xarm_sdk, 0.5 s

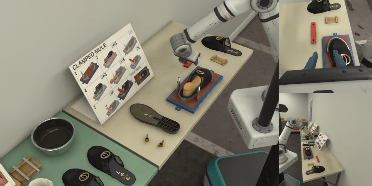R 299 369 133, 42 -43 -80, -72 -69 0, 48. Base. Camera -956 851 1156, 72 -13 -68, -18 -98 0
arm.set_servo_cartesian([299.2, 369.0, 133.2, -179.9, -36.8, -46.2])
arm.set_gripper_position(375)
base.move(0.0, 0.0, 0.0)

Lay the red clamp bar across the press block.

arm.set_servo_cartesian([409.7, 327.8, 120.3, -179.6, -35.5, -46.1])
